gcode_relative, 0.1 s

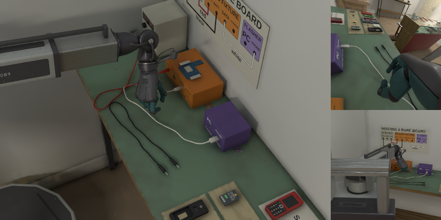R 614 -313 924, 29 -18 -94, -86 -48 -17, 7, tips 18 29 104, 18 66 105, 6 36 87, -9 31 78, -18 32 70. Camera -9 -1044 1994, 44 50 -75, 74 -67 -1

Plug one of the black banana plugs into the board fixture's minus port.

G91 G1 X-11.9 Y-20.0 Z-1.6 A0.5 B1.5 C-2.8 S7.2
